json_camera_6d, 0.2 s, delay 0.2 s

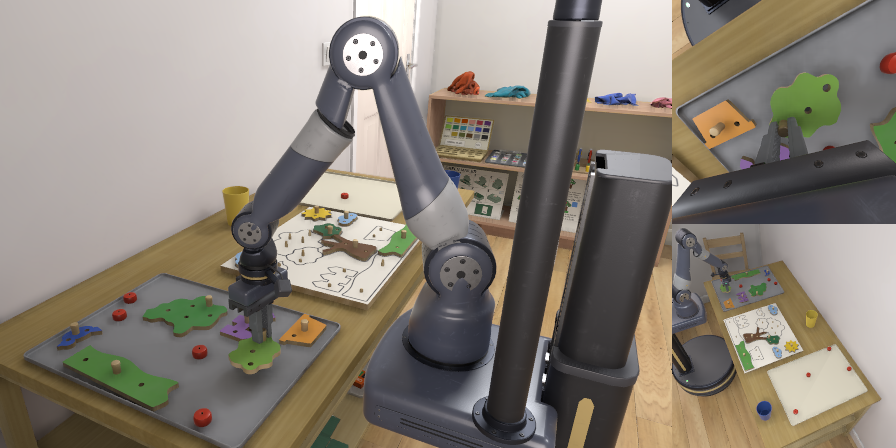R -141 207 952, -1 92 39, -58 31 -75, 13. Base. Camera 1449, 1 -92 -39
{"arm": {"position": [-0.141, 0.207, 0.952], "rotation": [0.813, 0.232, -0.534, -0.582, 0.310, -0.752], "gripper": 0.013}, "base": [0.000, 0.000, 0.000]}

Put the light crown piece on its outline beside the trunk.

{"arm": {"position": [-0.125, 0.141, 1.035], "rotation": [0.787, 0.244, -0.566, -0.617, 0.300, -0.728], "gripper": 0.000}, "base": [0.000, 0.000, 0.000]}
